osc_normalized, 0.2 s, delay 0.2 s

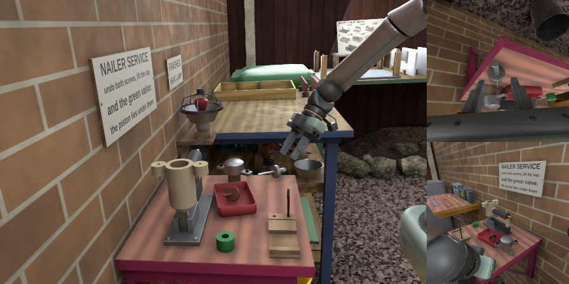R 356 -340 69, 54 35 -77, -54 84 0, 40. Camera 429 643 441, 15 -94 -32, -99 -13 -6

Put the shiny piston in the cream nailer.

[0.000, 0.000, 0.000, 0.000, 0.000, 0.000, 0.26]
